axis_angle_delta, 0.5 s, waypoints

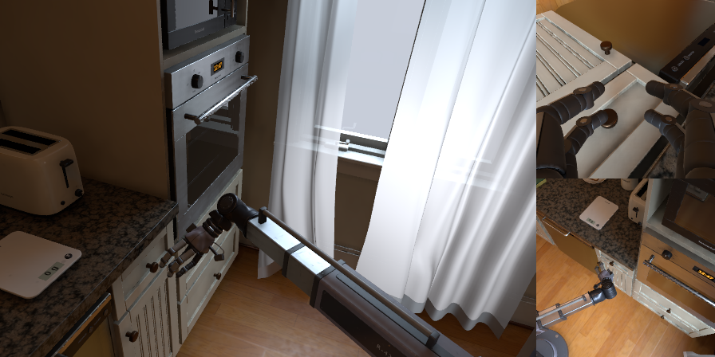R 778 -204 809, 49 60 -63, 0 72 69, 43, tips 18 -30 147, 18 29 146, -18 29 146, -18 -29 147. Camera 307 539 1649, 23 -82 -52, -94 -32 8

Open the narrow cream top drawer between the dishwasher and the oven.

position: 0.0 0.0 -4.0; rotation: 0.79 -0.62 0.00 1.0; gripper: 4.3; index: 0.0 0.1 0.0; middle: 0.0 0.1 0.0; ring: 0.0 -0.1 0.0
